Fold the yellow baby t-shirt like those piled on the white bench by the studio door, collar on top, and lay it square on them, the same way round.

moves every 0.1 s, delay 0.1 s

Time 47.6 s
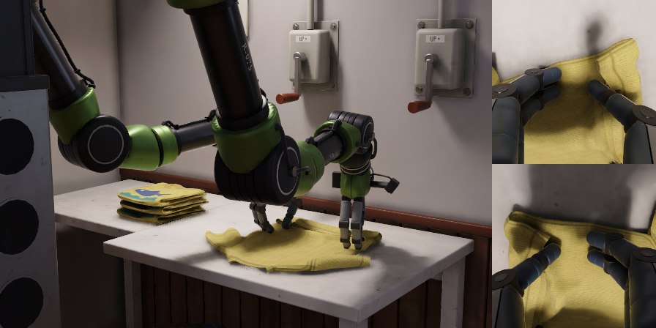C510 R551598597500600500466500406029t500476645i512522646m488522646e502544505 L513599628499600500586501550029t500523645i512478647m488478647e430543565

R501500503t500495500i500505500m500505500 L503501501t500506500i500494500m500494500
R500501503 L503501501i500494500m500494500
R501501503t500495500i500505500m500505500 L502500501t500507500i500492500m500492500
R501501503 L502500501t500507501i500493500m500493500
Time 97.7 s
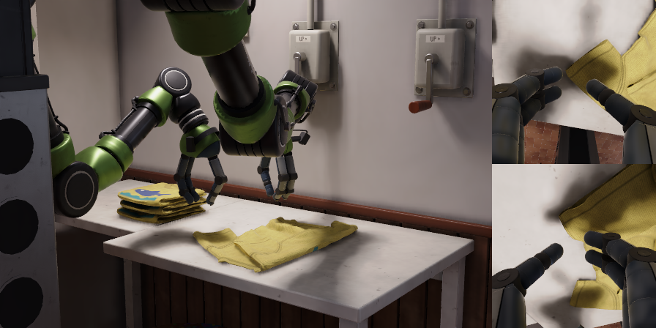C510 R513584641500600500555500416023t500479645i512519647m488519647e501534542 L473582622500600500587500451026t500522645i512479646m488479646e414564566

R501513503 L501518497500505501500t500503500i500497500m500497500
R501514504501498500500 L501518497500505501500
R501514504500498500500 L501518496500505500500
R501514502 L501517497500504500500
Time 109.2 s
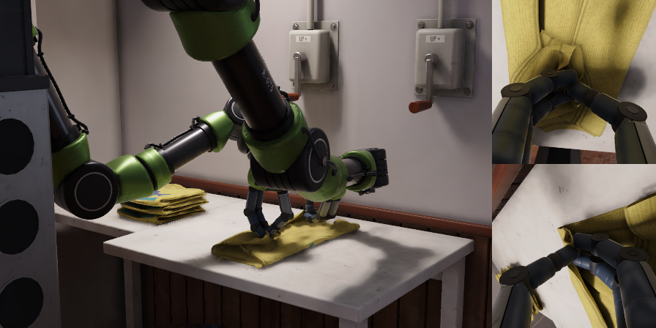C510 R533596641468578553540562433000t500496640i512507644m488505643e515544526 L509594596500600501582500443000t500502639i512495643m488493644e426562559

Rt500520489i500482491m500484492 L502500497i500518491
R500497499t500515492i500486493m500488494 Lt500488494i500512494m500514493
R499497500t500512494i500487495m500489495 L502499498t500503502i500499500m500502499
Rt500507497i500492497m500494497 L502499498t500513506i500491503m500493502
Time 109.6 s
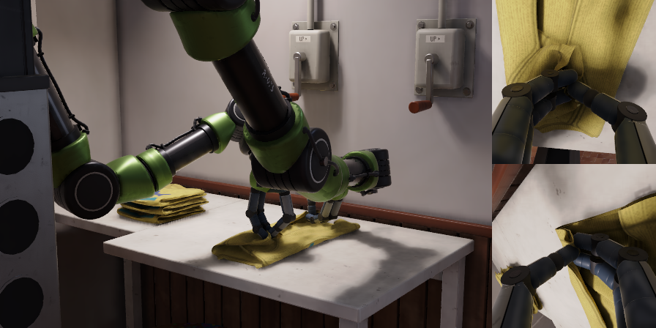C510 R534596640468578553540562433000t500496640i512507644m488505644e516544526 L510595596500600501582500443000t500502639i512495644m488493644e426562559

R499498500t500495502i500502500m500503500 L502499498t500517507i500488503m500490503
R499498500t500487505i500509502m500510503 L501499498t500518506i500487502m500489502
R499497500t500486505i500509502m500511503 L501499498t500509502i500493501m500494501
R499497500t500486503i500510502m500511502 L501499498t500504500i500496500m500496500
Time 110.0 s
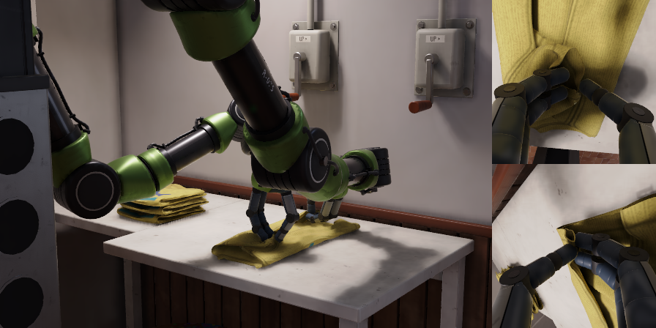C510 R534596640468579553540562433000t500492642i512509645m488509645e516544526 L511595595500600500582500443015t500517646i512485646m488485647e426562559

R499497500t500494501i500505501m500506501 L502499498t500502499i500497500m500497500
R499497500t500495500i500505500m500505500 L502500498t500502500i500497500m500496500
R498497501t500497500i500504500m500504500 L502500498t500503500i500496500m500496500
Rt500496500i500505500m500504500 L501499498t500504500i500496500m500496500
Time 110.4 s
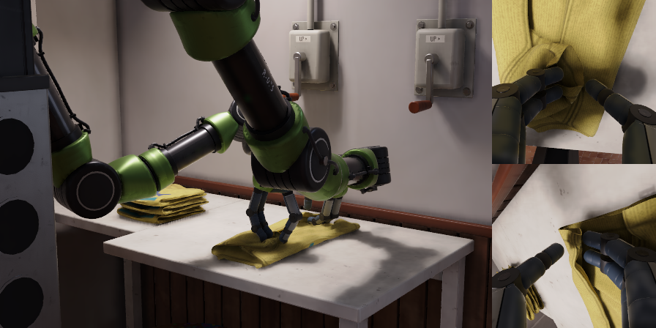C510 R534595641468579553540562433022t500480646i512518647m488519647e515544526 L511595595500600500582500443025t500522645i512480647m488480647e427562559

Rm500503500 L501499498t500503500
R499498500
hold
hold
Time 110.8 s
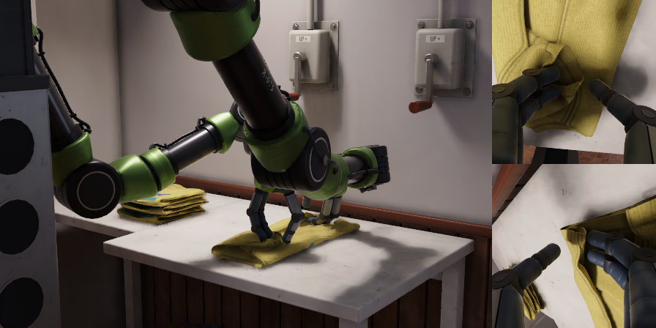C510 R533595641468579553540562433030t500476646i512523647m488522647e515544526 L512595594500600500582500443032t500525646i512476647m488476647e427562559

hold
R501498495
R503496492 L499500499
R505496489 L499501499
R505495489
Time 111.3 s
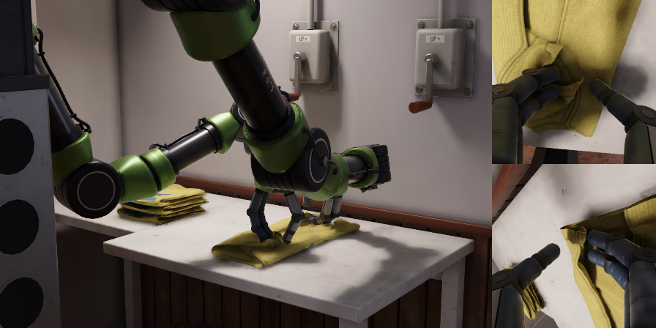C510 R534594640468579553541562433030t500476646i512523647m488523647e515545525 L512595594500600500582500443032t500525646i512476647m488476647e427562559

R505496489 L500501499
R505495489499500499500 L500501499
R506492489497502498500 L499501499
R506490488494504497500i500499500 L499502499
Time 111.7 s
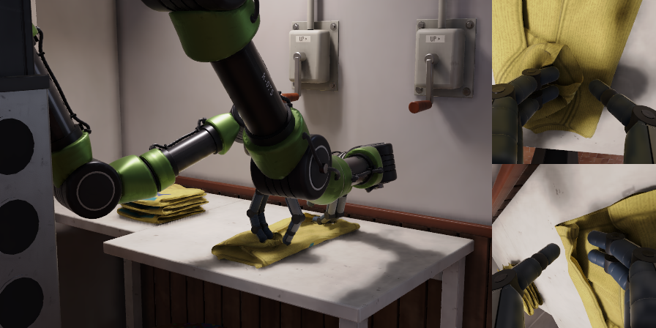C510 R536593637468579553541562433030t500476646i512523647m488523647e515547523 L512595594500600500582500443032t500525646i512476647m488476647e427562559

R507489488492506497500 L499503499
R507488488491507496500t500501500 L499503499
R507489488491507496500 L499504500
R507489488491507496500i500499500m500499500 L499504500
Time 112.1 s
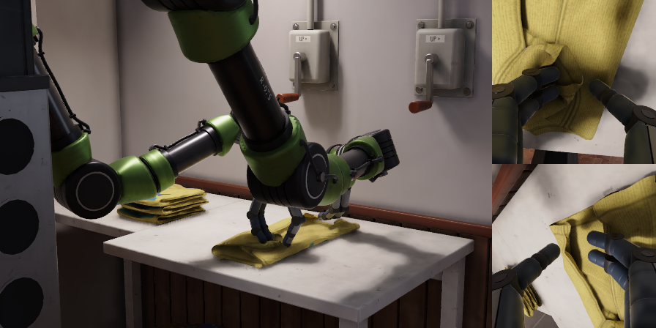C510 R539590633474584548539555426030t500476646i512522647m488523647e514549520 L512596594500600501582500443032t500525646i512476647m488476647e427562559

R507488488491507496500 L499505500
R506488488491507496500 L499504499
R506489488491507496500 L499503497
R506490489491508496500t500501500 L499502495
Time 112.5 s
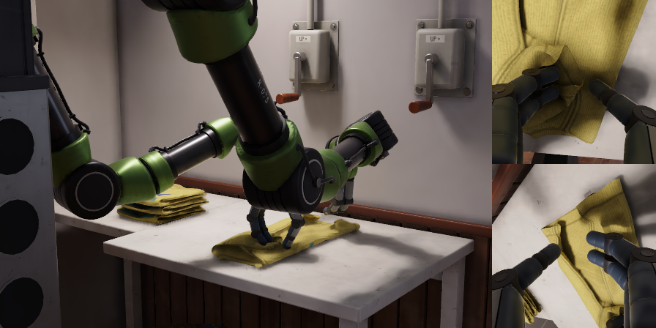C510 R541586629482589541535545418028t500477646i512522647m488522647e512551518 L512597594500600500582500443032t500525646i512476646m488477646e426562559

R507492490492508497500 L499502493
R506494492493509498500 L499502491
R506496493494509499500 L498502491
R505497493494510499500m500499500 L498502491
